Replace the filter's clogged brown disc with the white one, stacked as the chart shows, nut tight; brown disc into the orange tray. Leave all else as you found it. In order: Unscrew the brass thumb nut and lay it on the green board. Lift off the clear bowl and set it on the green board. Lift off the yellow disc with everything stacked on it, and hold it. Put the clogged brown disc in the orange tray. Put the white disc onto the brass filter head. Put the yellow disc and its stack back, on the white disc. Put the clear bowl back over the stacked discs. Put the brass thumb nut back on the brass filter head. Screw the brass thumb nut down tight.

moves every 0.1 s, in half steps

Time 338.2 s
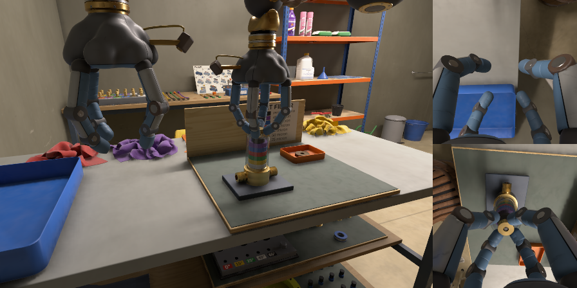C519 R530540395500600500543500590028t500474679i521497676m504522677r480503676e627442419 L466529349500600500588500452070t500545679i545500679m500455678r456500679e569469360

R500496502502542500500i487504493m495484491r513495493
R500496500502542500500
R502496500502542500500t500515492i488507493m492484491r514492492
R502494500502542502500i488509493m490485491r514489492
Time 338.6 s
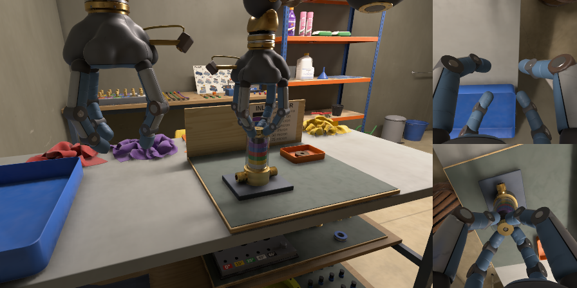C519 R529540395500600500569500572026t500475679i520494676m507521677r479506676e627441418 L466529349500600500588500452070t500545679i545500679m500455678r456500679e569469360

R502494500502526502500i489511494m488485492r514487492
Ri489512494m487486492r515486492
Ri489513494m486485492r516489491
Ri490512494m486484491r515499491
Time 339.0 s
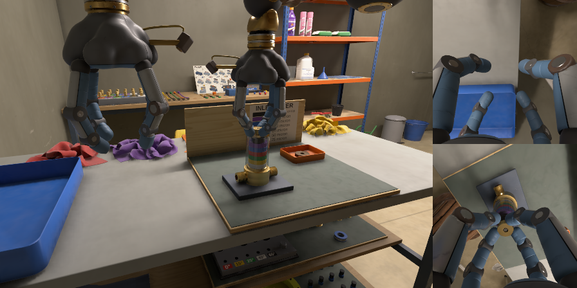C519 R529540395499600500576501565026t500476678i519496676m506522677r479495676e627441418 L466529349500600500588500452070t500545679i545500679m500455678r456500679e569469360

R502498498500500500500m485484491r515501491
Rr516501491
Ri491510495m485483491
Rt500511494m485483490r517501490
